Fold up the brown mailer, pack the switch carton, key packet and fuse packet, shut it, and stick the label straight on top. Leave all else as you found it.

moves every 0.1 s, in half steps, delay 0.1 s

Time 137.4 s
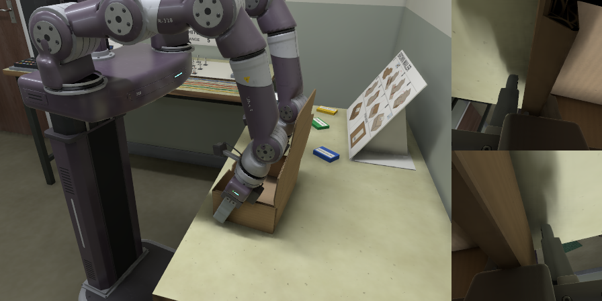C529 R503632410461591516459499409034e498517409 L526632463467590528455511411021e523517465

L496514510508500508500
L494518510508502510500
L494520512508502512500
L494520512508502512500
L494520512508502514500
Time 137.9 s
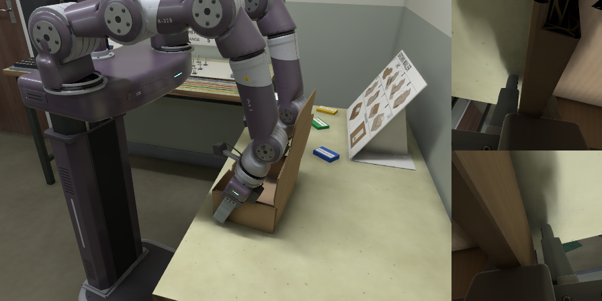C529 R503632410461591516459499409034e498518409 L525633463466589529455512411021e523519465

L494520512
hold
L494516510506500512500
L494510508502498508503
L494504504496496506500
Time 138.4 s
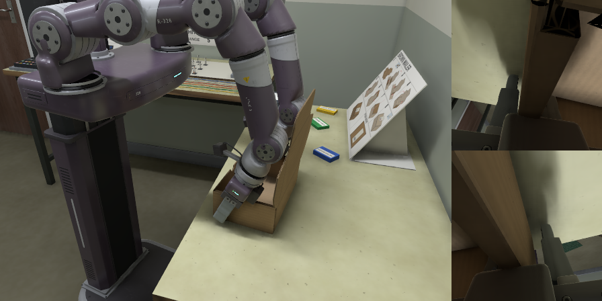C529 R503632410461591516459499409034e498518409 L525633463466590528455511411021e523519465

L492498500490494506511
L492496498488492506500
L496496496492494506500
hold
hold
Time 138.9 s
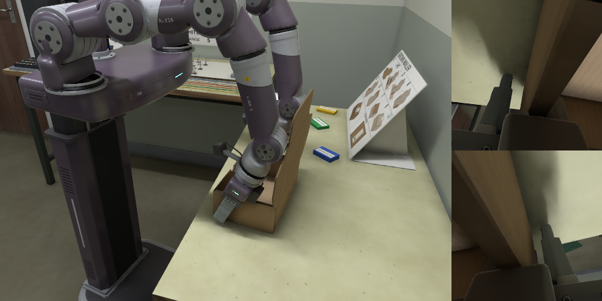C529 R503632410461591516459499409034e498517409 L525633462464591519458503409034e524516467

hold
R498504500502500502506 L498500498496498500506
R502494500502500496512 L498496498494498500512
R502466500500500494500 L498468498496500496500
R498436500496500492508 L498438500494500490508
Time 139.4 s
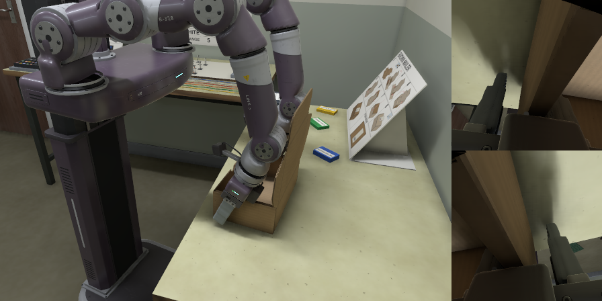C529 R503632410464592516459500409046e498516409 L525632461463591517459500409046e525515468

R494414502492500480500 L494416502490500478500
R494408504486500470506 L492410504486500468506
R494414504484500466500 L492414502484500466500
R496428502486500470500 L494428502486500470500
R498456500492500484500 L498458500492500482500
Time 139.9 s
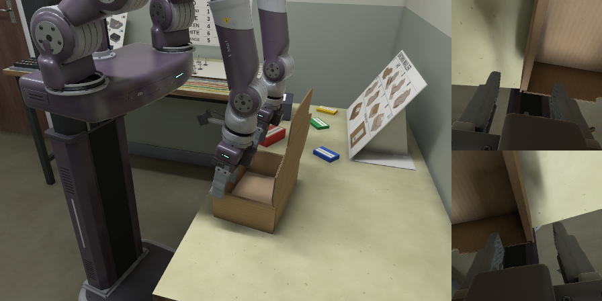C529 R503613410481598508459500409060e488490413 L524614461481598508460500409060e514490473

R500486500498500496500 L500486498
hold
hold
hold
hold
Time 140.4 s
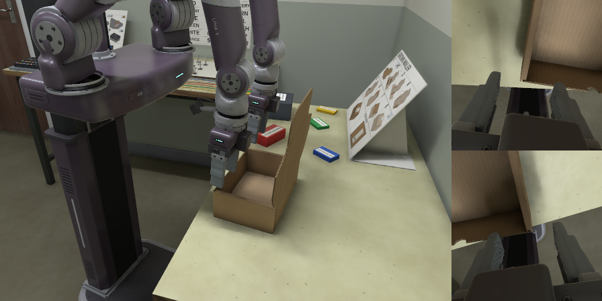C529 R503606410492600504459500409060e484484415 L524607461492600503460500409060e510483475

R494496502 L496498504
R494496502 L496500504
R496498502 L498500504
hold
L498498502
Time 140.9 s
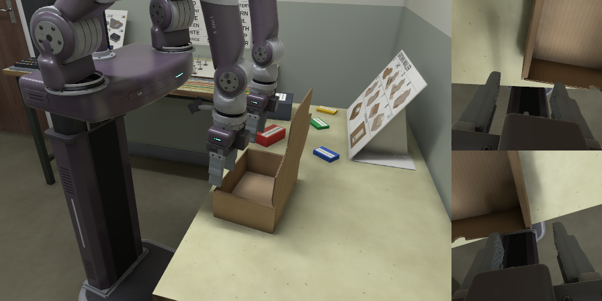C529 R502605411492600503459500409060e483483415 L524606462492600503460500409060e510483475

hold
R496498498 L500500504
R488498480500500498500 L518504530500502498500
R476500460 L540508562500506498504
R466500442498500498500 L558510588498508498500
R460498430498502498500 L568512602498508498500
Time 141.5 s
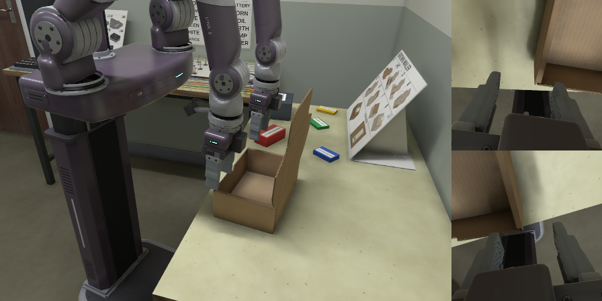C529 R500605406493600504459500409060e482483411 L528607468493600503458500409064e514484480

R458498424498502498500 L570514608500508496500
R456500422498500496500 L570514608500508496503
R454500422 L570512606500508496500
R454498422498502498500 L572512608502508496500
R456498420496502498500 L572512610502508496500
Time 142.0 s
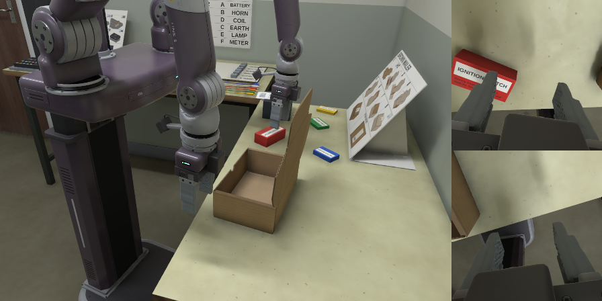C529 R490605388496600503459501409060e474482396 L545611493494600501451498413067e526488501

R456500420496502498500 L572512610500508496505
R456500422496502498500 L572514608500508496500
R456498420498502498500 L572514608502508496500
R458498420498502498500 L572512610502508494500
R458500424498500498500 L570512608500508494503
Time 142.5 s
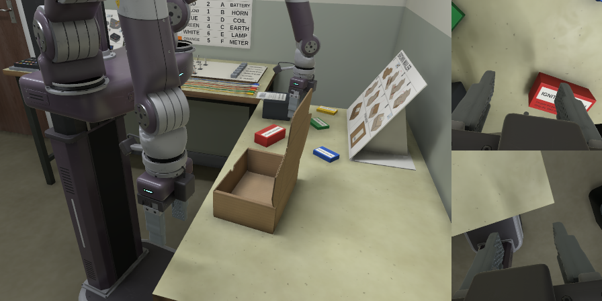C529 R477605364498600502457501410060e463483382 L567615524497600500444498417072e533497522

R462500432496500498500 L564512600500508496500
R468500442496502498500 L556510586502506496500
R480498464 L534506552502504498500
R490498486 L512500520502502498500
hold
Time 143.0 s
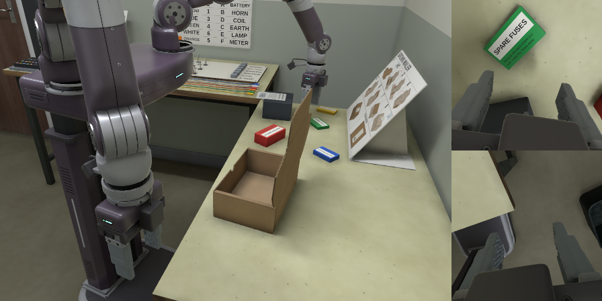C529 R468605348500600500456500410060e454485374 L582618547499600499439499421075e537510535

hold
hold
hold
R500500500 L500498500
R502500498 L502498498
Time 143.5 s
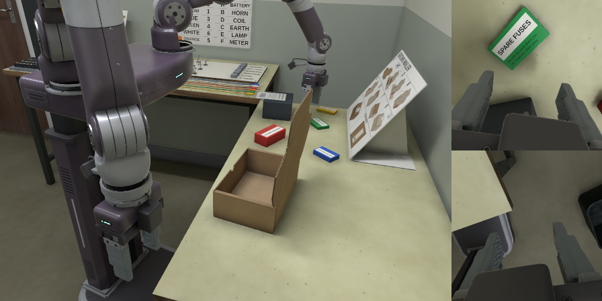C529 R468605348500600500456500410060e454485374 L583618548500600500439500421075e537510535

hold
hold
hold
B501503500
B505513502
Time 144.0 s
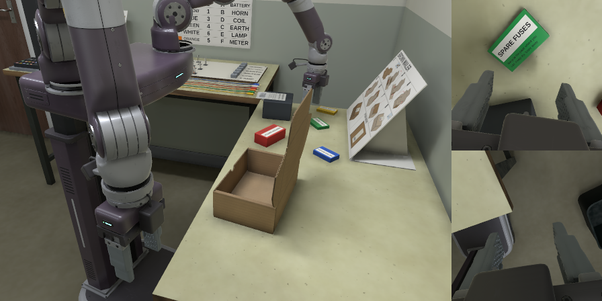C529 R469605348500600500456500410060e454486374 L583618547500600500439500421075e537510535

B511526504
B516539506
B519548507
B521552507
B520549507
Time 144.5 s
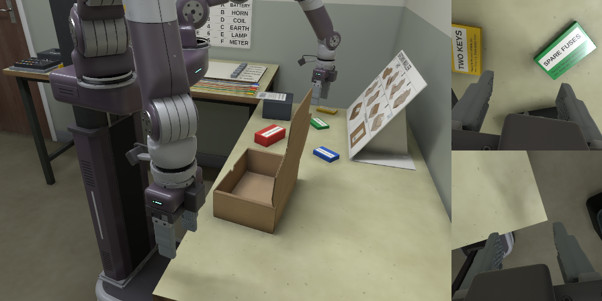C529 R486605362500600500458500409060e468485386 L597618564500600500440500420075e548510548

B517541506
B512530504
B506515502
hold
hold
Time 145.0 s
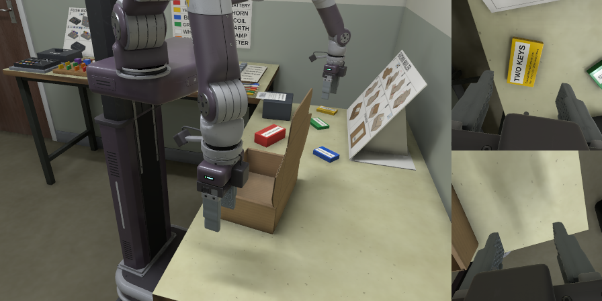C529 R501605375500600499459499409060e485486400 L608619579500600500441499419075e562509564

R496500498
hold
hold
hold
hold
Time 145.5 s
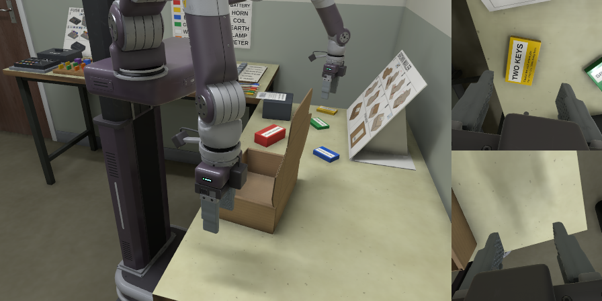C529 R501605375500600500459500409060e485486400 L608618578500600500441500419075e562510564

hold
L502530502
L506566508500500500497
L506578508
L504566506500500498496
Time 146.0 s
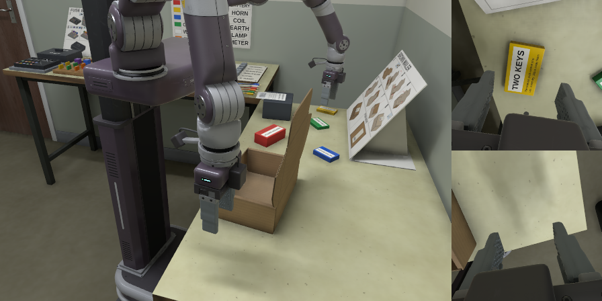C529 R500605374500600500459500409060e485486400 L609627579499600500442499419072e563517565

L500542502
L498520500
L498506500
hold
hold
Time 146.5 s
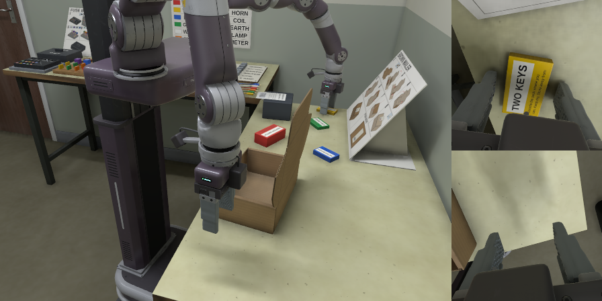C529 R500605374500600500459500409060e485485400 L609635579500600500442500419069e565526565

L498498500500502500481
hold
hold
L500498500
L500500500500498500481
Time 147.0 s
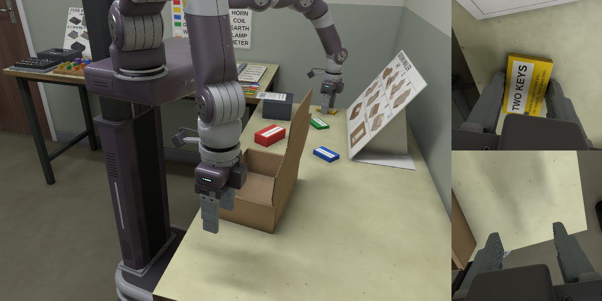C529 R500605374500600500459500409060e485485400 L609635579500600500441500419050e565526565

hold
hold
hold
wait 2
L496468500
L494434496
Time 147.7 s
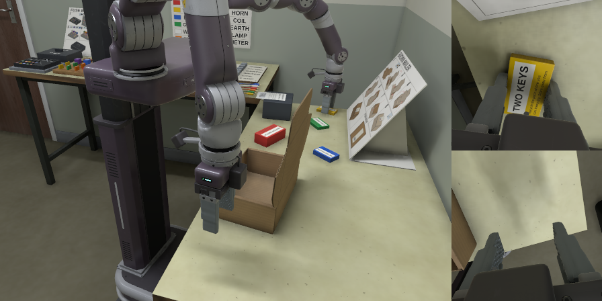C529 R500605374500600500459500409060e485486400 L609635579499600500441500419044e565526565

L484412478
L468414454500498500500
L450440428
L436468408500496502500
L430484400498496502500
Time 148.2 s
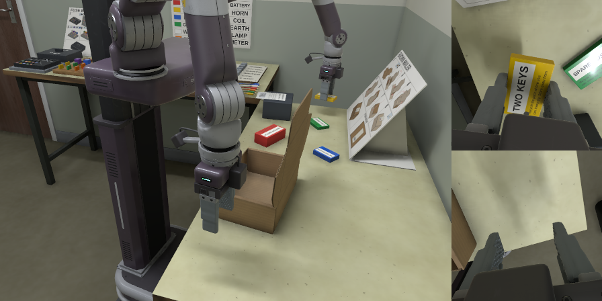C529 R500605374500600500459500409060e485485400 L603618570501600501442501418044e561505560

L430488398498496500500
L428488398498496500500
L428488398498494502500
L428488398
L428488398498496500500
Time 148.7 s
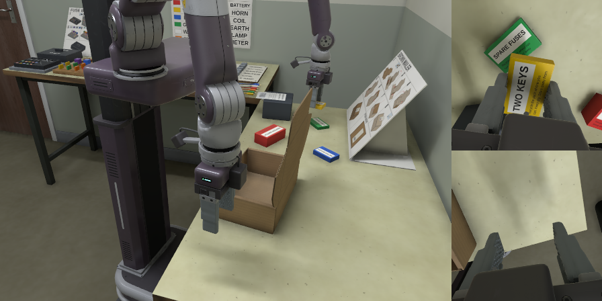C529 R500605374500600500459500409060e485485400 L585615543501600501446501416044e556493543

L428488400498496500500
L430488400498496502500
L430488400498494502500
L430490400
L430490400496496500500
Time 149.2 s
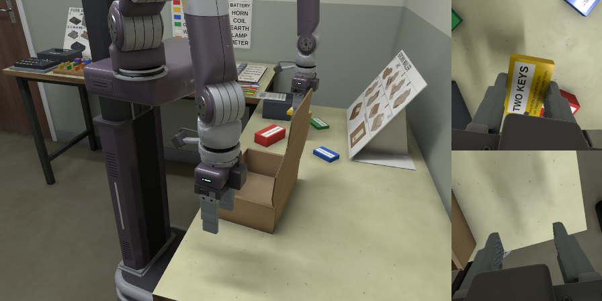C529 R500605374500600500459500409060e485485400 L564612514500600502450501413044e548487522

L428490400496494500500
L428488400
L430488398498496502500
L432490398498494502500
L434490398
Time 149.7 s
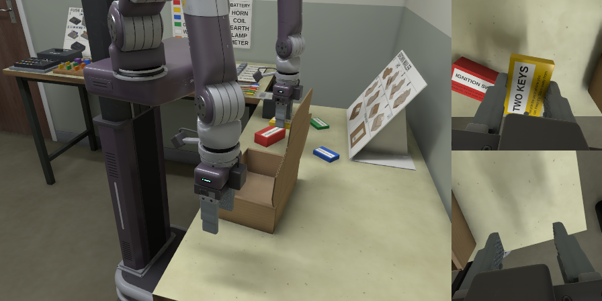C529 R500605374500600500459500409060e485485400 L546609486501600501454501411044e533484501

L442494392498496502500
L452500388498494502500
L464504384498494500500
L472506382496496500500
L476506392496496500500
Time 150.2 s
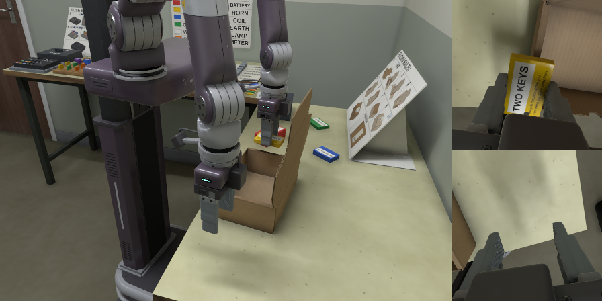C529 R500605374500600500459500409060e485485400 L533609457501600502458502409044e519488485

L478504410
L486500448498498500500
L494498482
hold
L500498502
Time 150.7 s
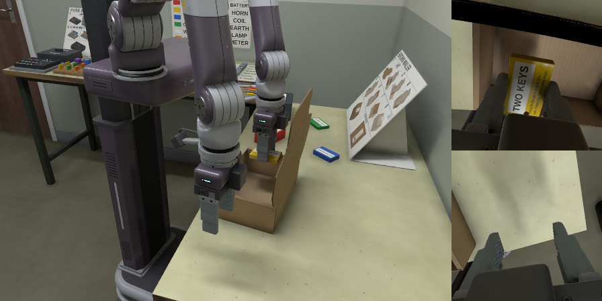C529 R500605374500600500459500409060e485485400 L529610441500600501460501409044e515495478

hold
hold
hold
L500498504
hold
hold
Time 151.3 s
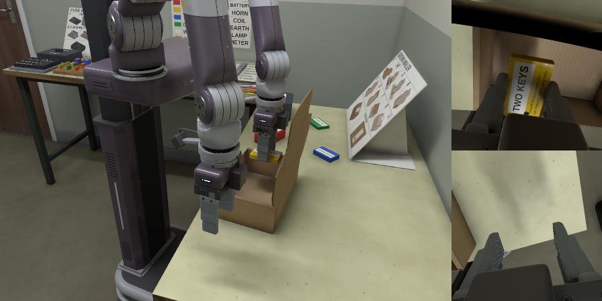C529 R500605374500600500459500409060e485485400 L529610441500600500460500409044e515495478

hold
L500530502
L502564504
L502580504
L502580504
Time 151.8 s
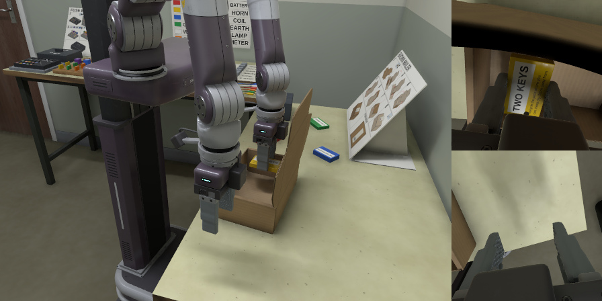C529 R500605374500600500459500409060e485485400 L530619441500600501460501409044e516500475

L502570504498502500500
L502554502
L500536502
L500520502498500500519
L500508502
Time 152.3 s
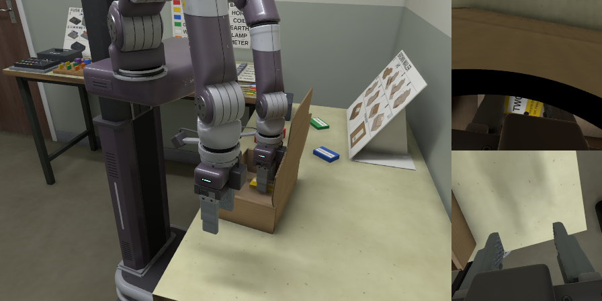C529 R500605374500600500459500409060e485485400 L530634441500600501459500409044e518514471

L498502504
hold
hold
hold
L498458504
L498414506
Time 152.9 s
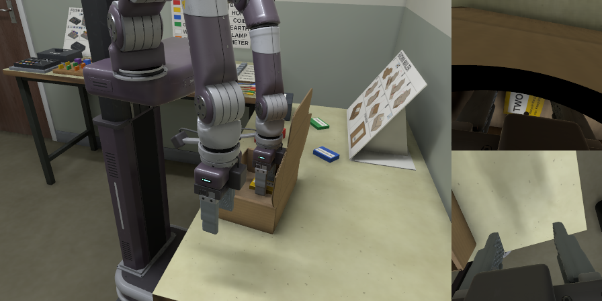C529 R500605374500600500459500409060e485485400 L530635442500600500459500409063e518515471

L500388514500502500500
L508388530500506500500
Re500502500 L532424564502514500500e520422544
L552468596502522500505
L564496614502524500500
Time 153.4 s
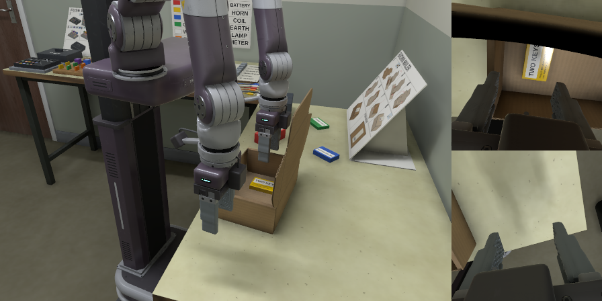C529 R500605374500600500459500409060e485486400 L533611449500600499454500411063e518493480

L566504618502526500500
L564506616502526500500
L564508616502526500504
L566508616502526498500
L566508618502526498500
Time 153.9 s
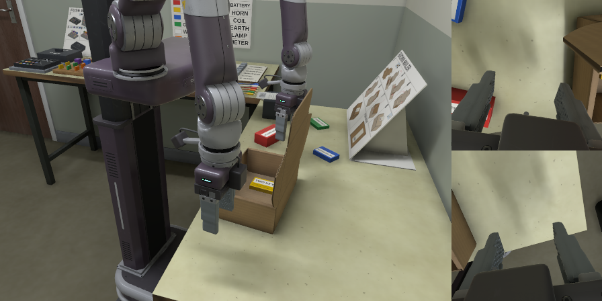C529 R500605374500600500459500409060e485486400 L551612478499600499434499424072e535489496

L564508618502526500500
L566510616502526500504
L566510616502526498500
L566508618502528498500
L566508618502526498500
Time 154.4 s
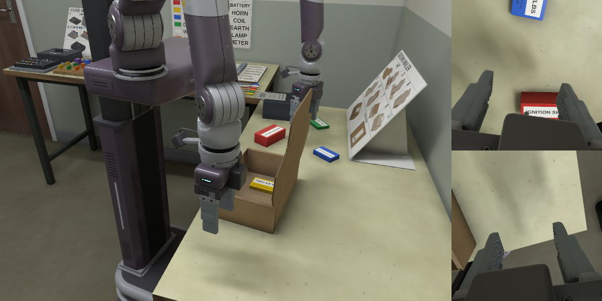C529 R500605374500600500459500409060e485486400 L567615505499600499420499440076e550491517

L566508616502526498504
L568510616502526498500
L564516612502524498500
L546540586502518498500
L528556552502512498500
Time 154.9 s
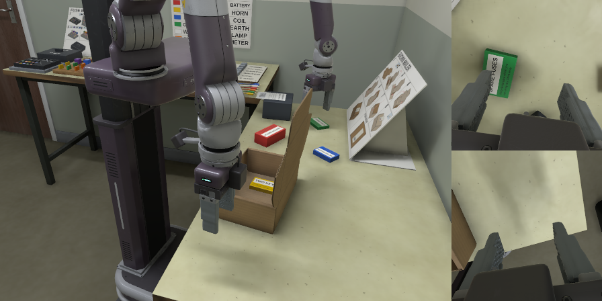C529 R500605374500600500459500409060e485486400 L587618539500600499407499464080e558497540

L514542524
hold
L498500502
hold
hold
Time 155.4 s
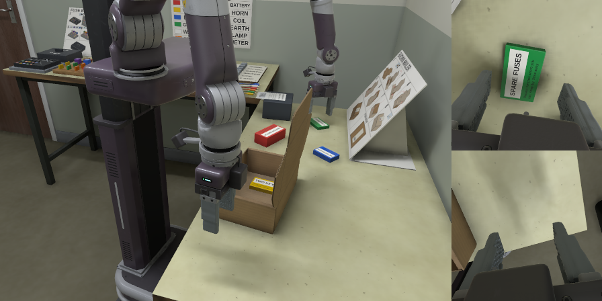C529 R500605374500600500459500409060e485486400 L591627545500600500405500469080e562505545

hold
L506516506
L510532508500500500497
L508536506
L504530504
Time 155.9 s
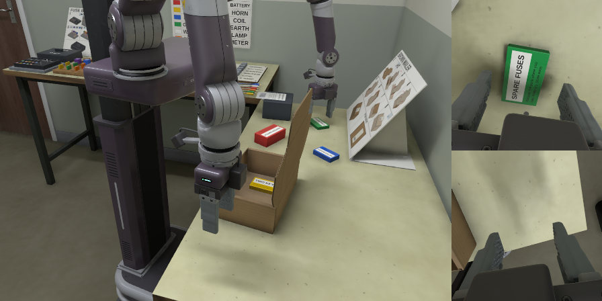C529 R500605374500600500459500409060e485486400 L591629546500600500405500469080e563509545

L500522502500500500497
L498514500
hold
hold
hold
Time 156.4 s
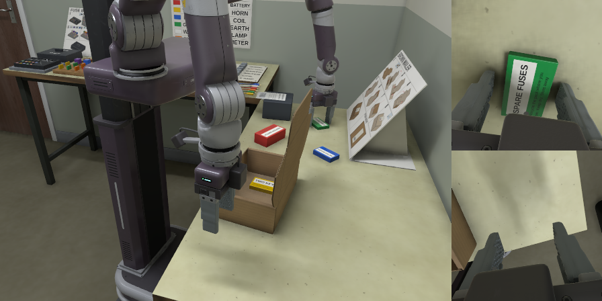C529 R500605374500600500459500409060e485486400 L592636547499600500405499469074e565514546

L498500502500500498481
hold
hold
hold
L500498500500500500481
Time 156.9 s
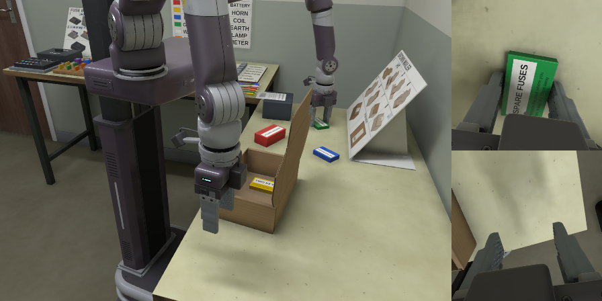C529 R500605374500600500459500409060e485486400 L592636547500600500405500469055e565514546

hold
hold
hold
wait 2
L498462500
L496426496500498500500
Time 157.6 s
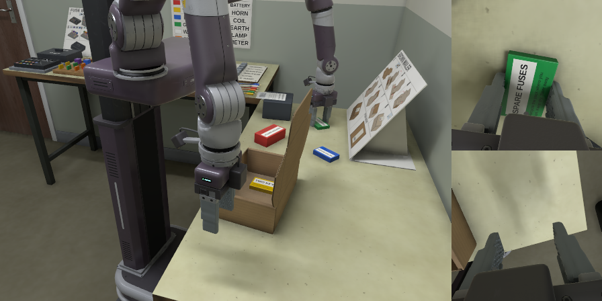C529 R500605374500600500459500409060e485486400 L592635547500600500405500469049e565514546

L486406472500490500500
L474406440500480502500
L464426410500470502500
L456450390500464502500
L452462380498462502500
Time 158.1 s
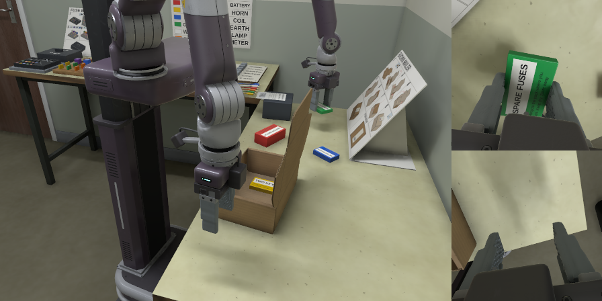C529 R500605374500600500459500409060e485486400 L587614532501600501412501453049e557495537

L454462382498460502500
L456466392498464500500
L462472410498470500500
L476482446496482502500
L490492482498492502500
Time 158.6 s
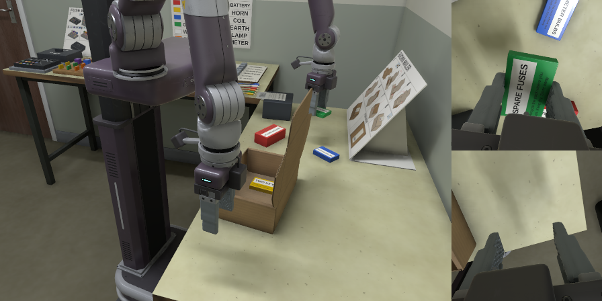C529 R500605374500600500459500409060e485486400 L576606504501600501431501428049e547486517

hold
hold
hold
B495494500
B487483500
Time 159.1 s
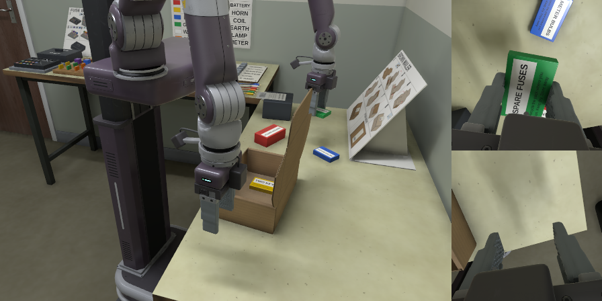C529 R500605374500600500459500409060e485486400 L576605503500600500432500427049e546486516

B478472500
L490494494500500498500 B471462499
B466455499
L496496498 B464453499
B464454499
